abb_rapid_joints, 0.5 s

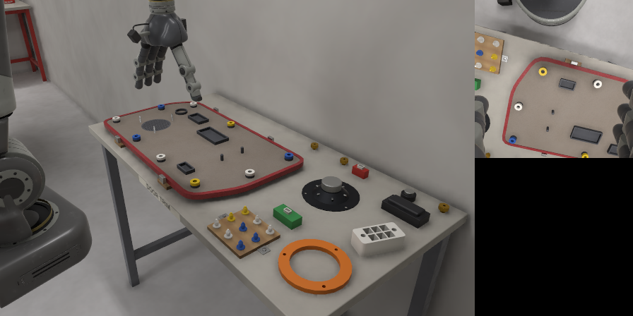R joints 9 2 16 104 -26 88 -109, 501 50 1184, 0 0 -100, 0 100 0, 152, tips 0 -92 176, 30 90 178, 0 90 178, -30 90 178. Torso joints 762. Base. Camera -128 -727 1516, 65 58 -48, 66 -76 -2
MoveAbsJ [9.1,2.2,16.0,103.9,-26.4,87.8,-108.7], vmax, fine, tool0;
g_MoveTo 152.3;
Set_thumb [0.0,-92.4,176.0];
Set_index [30.3,90.2,178.2];
Set_middle [0.0,90.2,178.2];
Set_ring [-30.3,90.2,178.2];
Set_torso [761.5];
Set_base [0.0,0.0,0.0];

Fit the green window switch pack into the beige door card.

MoveAbsJ [9.0,2.0,16.0,104.0,-26.4,88.0,-108.6], vmax, fine, tool0;
Set_index [30.3,90.1,178.2];
Set_middle [0.0,90.1,178.2];
Set_ring [-30.3,90.1,178.2];
Set_base [62.8,-3.6,-6.9];
